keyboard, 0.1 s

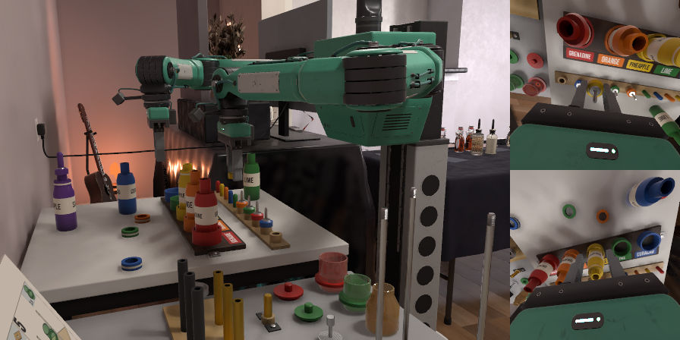R -243 188 1144, 0 100 0, -27 0 96, 44. L -50 220 1049, 1 100 0, -34 0 94, 30. Base. Camera 368, 0 20 98, 100 1 0

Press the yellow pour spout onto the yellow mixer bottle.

R> a16 f2 w14 e1 L> a17 r8 w14 x10
